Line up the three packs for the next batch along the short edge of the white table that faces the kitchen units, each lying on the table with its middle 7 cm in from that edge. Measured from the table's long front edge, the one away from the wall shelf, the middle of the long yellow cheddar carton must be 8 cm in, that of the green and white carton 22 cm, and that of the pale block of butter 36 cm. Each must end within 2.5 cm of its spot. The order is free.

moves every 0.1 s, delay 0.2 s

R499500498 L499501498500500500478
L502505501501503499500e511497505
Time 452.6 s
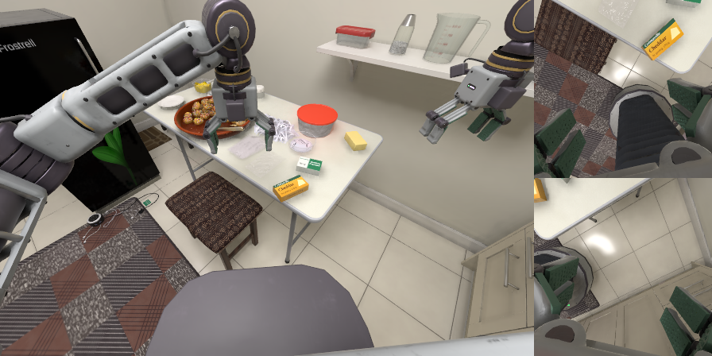C546 R609570356501600501600499508112e643523259 L486574351499600500600501508112e398554311

L507512504503508498500e510493504
Re496495508 L512520507504513498500e509488504
L515524509505517497500e510490504
L516527510506519497500e514499506
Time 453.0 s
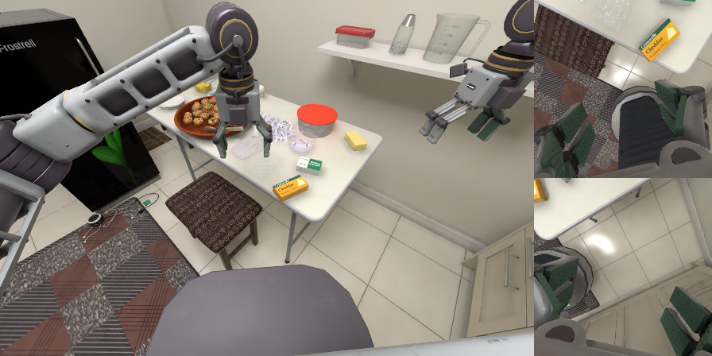C546 R609570356500600501600500508112e643522259 L489578353500600502600500500090e398554311

L516527511506519497500
L517528510506519496500
L517528510506519496500
L517528510506518496500
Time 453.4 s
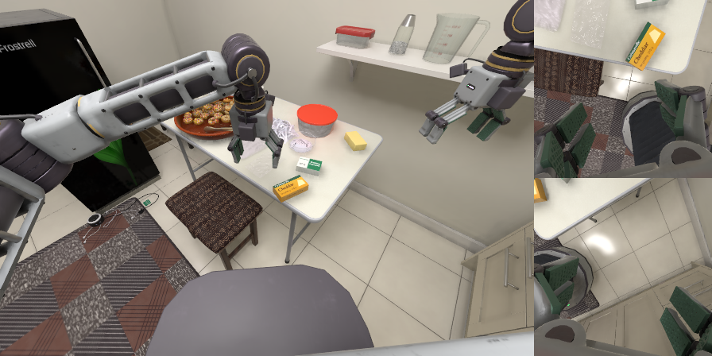C546 R609570356500600501600500508112e642522259 L496589357505600508596497474090e399553311

L518528510506519497500
L518528510506519497500
L518528510506519496500
L517528510506518496500
